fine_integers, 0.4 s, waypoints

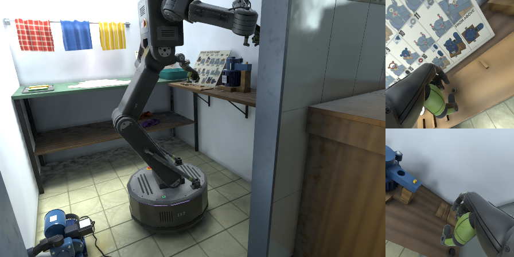R 473 -184 1036, 0 0 -100, 99 13 0, 23, tips 17 21 106, 17 73 107, 6 44 74, -10 40 66, -21 39 60. L 365 412 785, -1 1 -100, -99 -13 1, 13, tips 17 -27 106, 18 -66 108, 7 -44 74, -10 -40 66, -21 -39 59. Base. Camera -329 -1296 1027, 35 88 -32, 93 -38 -3
47301,-18374,103578,20628,23628,8,2299,1676,2053,10615,1692,7319,10727,616,4385,7430,-965,3987,6585,-2083,3923,5989,36477,41181,78514,23544,-20755,-181,1325,1712,-2687,10640,1756,-6634,10786,658,-4390,7399,-986,-3989,6589,-2114,-3916,5921,0,0,0

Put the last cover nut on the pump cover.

47304,-18363,103578,20628,23628,11,2362,1680,2046,10616,1655,7397,10760,617,4386,7440,-970,3995,6563,-2064,3919,5988,36519,41206,76366,23536,-20790,-176,1340,1708,-2595,10689,1753,-6623,10788,659,-4391,7410,-992,-4012,6532,-2087,-3908,5926,3,0,4
